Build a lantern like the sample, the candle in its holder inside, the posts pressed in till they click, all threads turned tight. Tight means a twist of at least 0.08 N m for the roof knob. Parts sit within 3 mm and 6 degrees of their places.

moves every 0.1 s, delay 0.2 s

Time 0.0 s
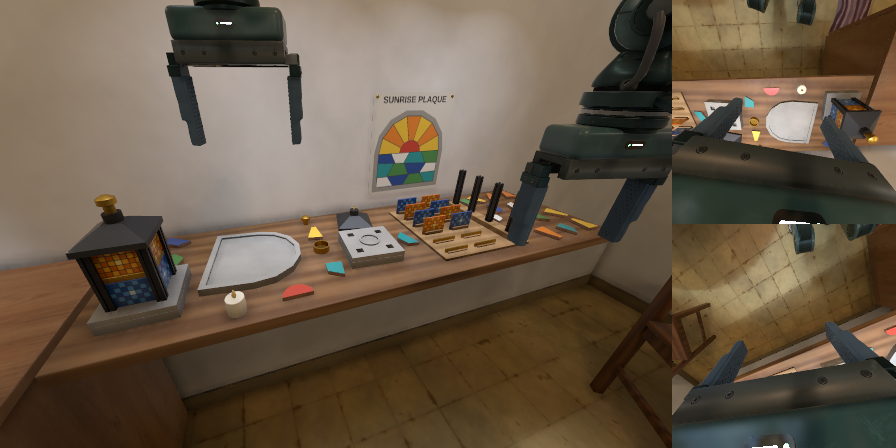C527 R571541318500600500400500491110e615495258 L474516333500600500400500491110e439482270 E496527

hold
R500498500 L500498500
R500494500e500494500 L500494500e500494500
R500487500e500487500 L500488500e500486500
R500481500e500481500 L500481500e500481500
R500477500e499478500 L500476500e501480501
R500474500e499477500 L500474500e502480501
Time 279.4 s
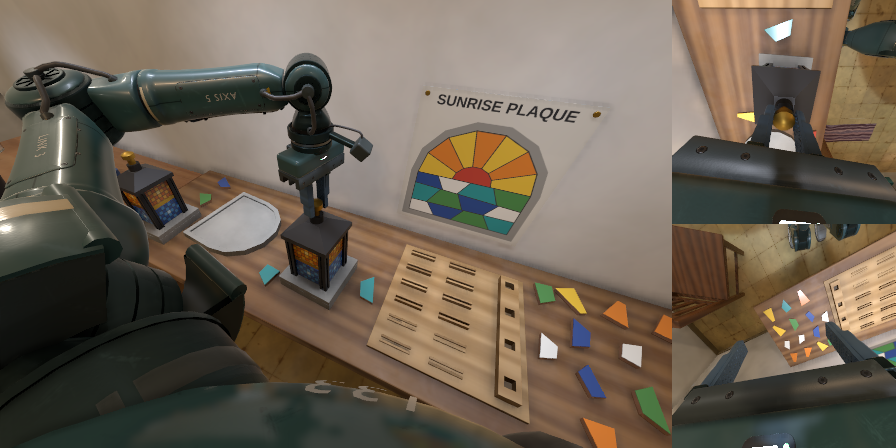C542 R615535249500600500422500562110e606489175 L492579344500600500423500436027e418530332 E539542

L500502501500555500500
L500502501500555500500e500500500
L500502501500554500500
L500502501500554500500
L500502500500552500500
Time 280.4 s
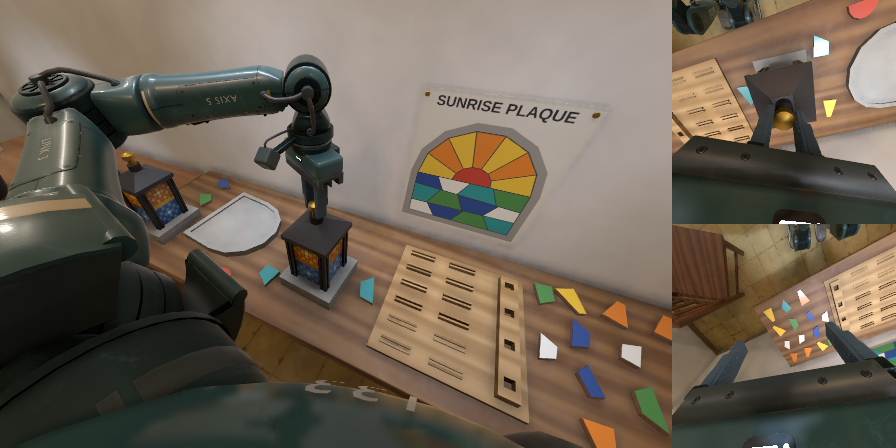C542 R615535249500600500422500562110e606490175 L492580344500600500448500585027e418531332 E539542

hold
L500501500
hold
L500501500500501500513
hold
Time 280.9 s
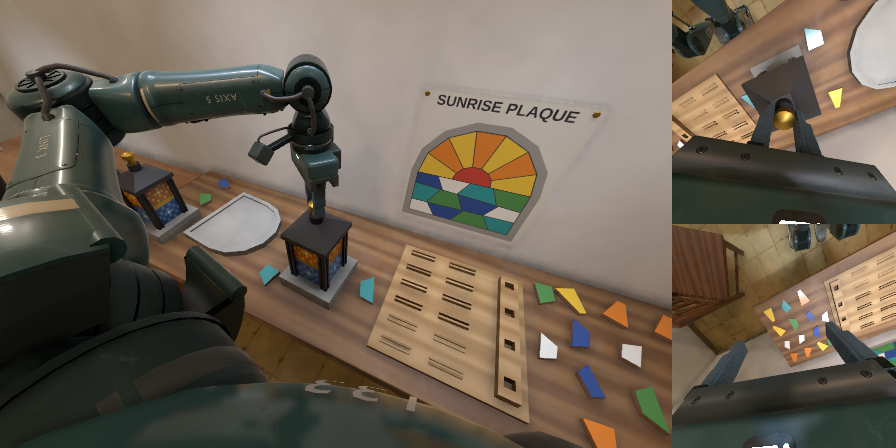C542 R615535249500600500422500562110e606489175 L492579344500600500460500592027e418530332 E539542

hold
hold
hold
hold
L500492500
L500481500500499500500
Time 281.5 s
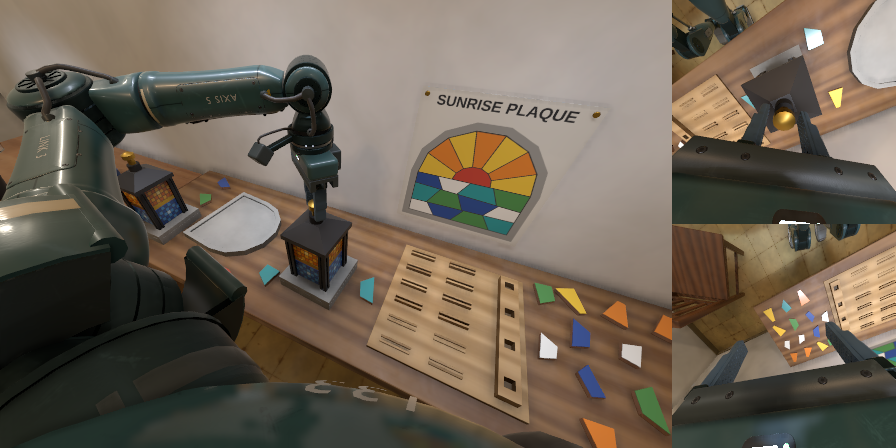C542 R615535249500600500422500562110e606489175 L492580344500600500461500592040e418530332 E539542

L500469500500496500500
L498462501500492500500
L489463504500489500500
L479470507500488500500
L469481510500487500500
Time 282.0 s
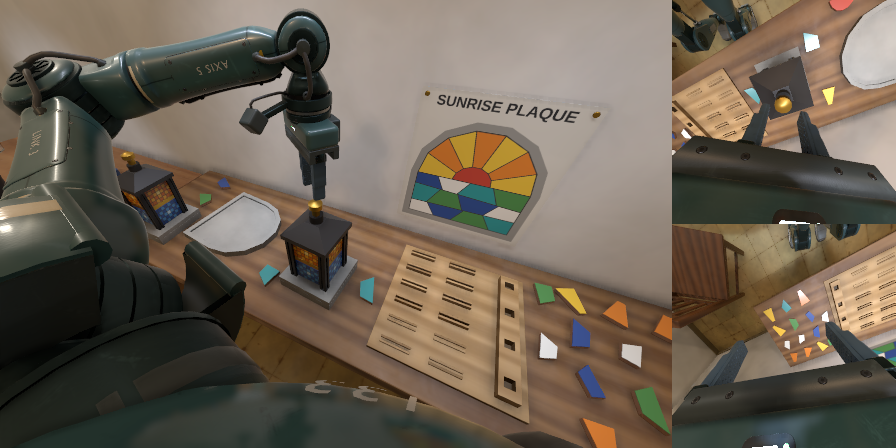C542 R615535249500600500422500562110e606489175 L489562346500600500449500586040e418527331 E539542

L465491512500488500500
L470496511500491500500
L479497508500494500500
L490499504
L497500501500499501500
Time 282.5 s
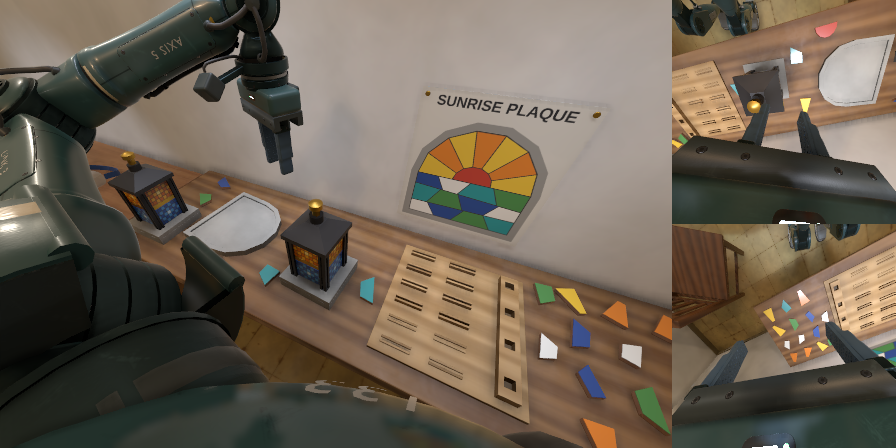C542 R615535249500600500422500562110e606489175 L475558350501600500436500577040e410532325 E539542

hold
hold
hold
hold
hold
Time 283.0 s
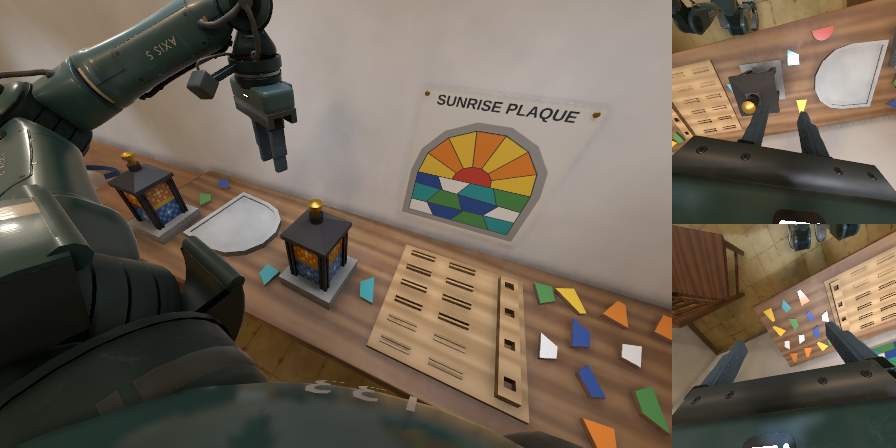C542 R615535249500600500422500562110e606489175 L474558350500600500435500576040e410532325 E539542

hold
hold
hold
hold
hold
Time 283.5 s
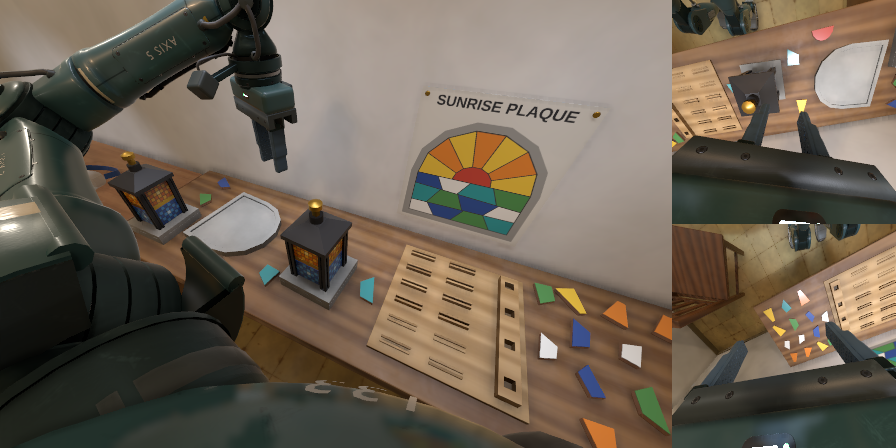C542 R615535249500600500422500562110e606489175 L474558350500600500435500576040e410532325 E539542

done
